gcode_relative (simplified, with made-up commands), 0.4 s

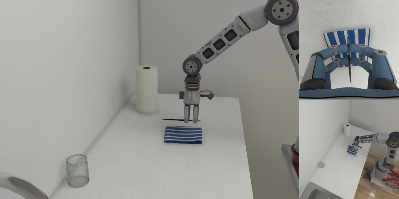R 782 -45 978, 0 0 -100, 0 100 0, 0, tips 18 -9 130, 18 7 130, -18 8 130, -18 -9 130. Camera 690 1250 1540, 19 -92 -34, -98 -20 -1

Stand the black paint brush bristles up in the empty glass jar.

G91 G1 X0.6 Y1.1 Z6.0 A-2.5 B-0.2 C2.5 S0.0
